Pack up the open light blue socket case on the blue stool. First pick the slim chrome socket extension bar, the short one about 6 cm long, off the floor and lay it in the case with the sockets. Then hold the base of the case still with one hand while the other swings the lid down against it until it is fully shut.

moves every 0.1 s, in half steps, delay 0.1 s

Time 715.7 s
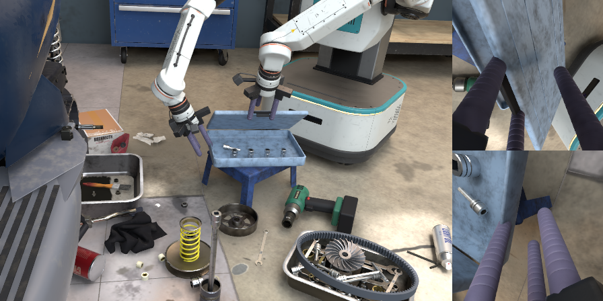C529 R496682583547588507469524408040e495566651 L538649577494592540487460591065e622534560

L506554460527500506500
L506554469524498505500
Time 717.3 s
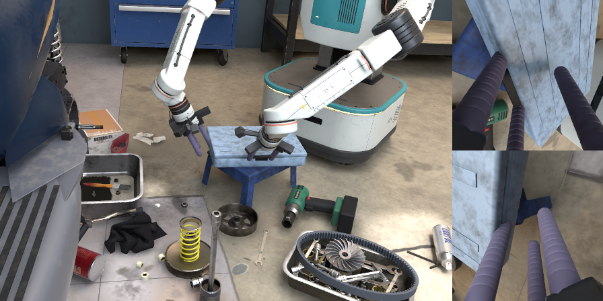C529 R496682583546588507469524408040e495566651 L540673568491576564489435575066e621569557

R488490500 L504492489
R474480497 L505474475498498500512
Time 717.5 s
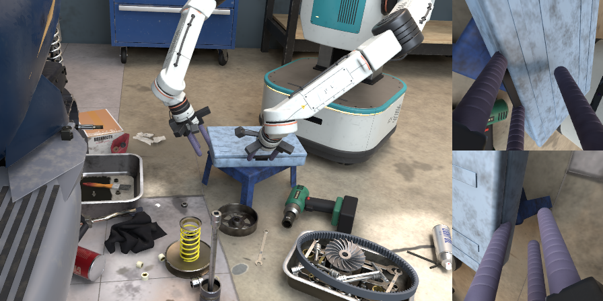C529 R494681583547588507469524408040e495566651 L540672566491576564489435576065e621569557

R464456495 L505440466
R462436494498500500523 L505416466500500502540e521462488
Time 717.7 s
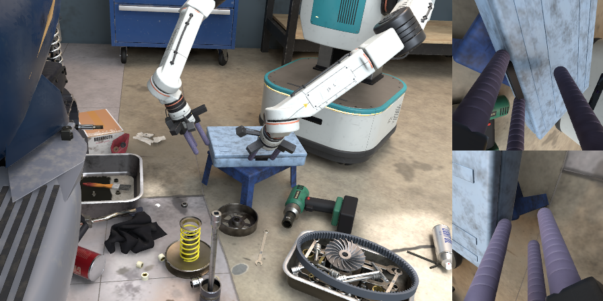C529 R491678582547588507469524408040e495565652 L540667563490577564488436576075e623565556

R462422494 L504406480
R466420497500500500540 L503412495500500500519
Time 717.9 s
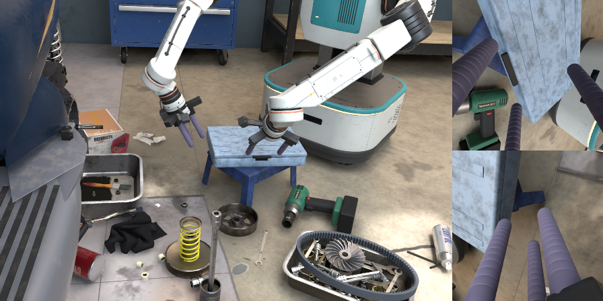C529 R486667581547588506469523408070e493561653 L541655560490577563489436576110e626559554

R472420498502500500540 L502428502
R478428498502500500537 L502452502
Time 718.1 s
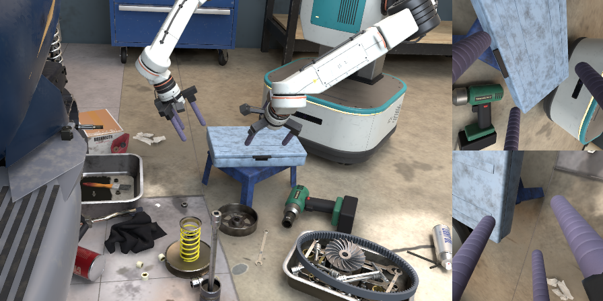C529 R483660581547588506468523408095e493556654 L541649560489577563489436576116e628553554

R484446499 L500476502
R490464500
